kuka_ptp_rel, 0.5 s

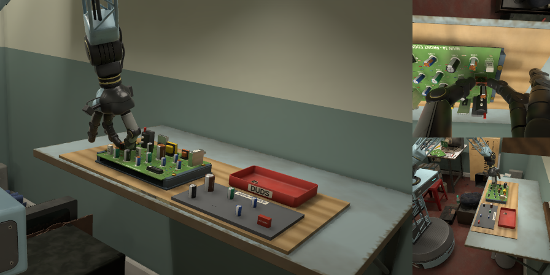R joints -25 43 17 98 -39 33 -27, 688 431 870, 27 2 -96, -10 100 0, 21, tips 0 -24 175, 30 107 170, 0 21 177, -30 108 169. Torso joints 478. Base. Camera -1 -534 1213, 71 66 -26, 69 -72 8

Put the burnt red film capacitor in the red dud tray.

PTP_REL {A1 2.48, A2 -2.33, A3 1.69, A4 0.17, A5 1.56, A6 1.97, A7 -2.90}
GRIP(6.2)
SET_thumb({thumb_x 0.0, thumb_y -9.6, thumb_z 5.3})
SET_index({index_x 0.0, index_y -4.3, index_z 2.2})
SET_middle({middle_x 0.0, middle_y 12.9, middle_z 9.2})
SET_ring({ring_x 0.0, ring_y -9.4, ring_z 4.8})
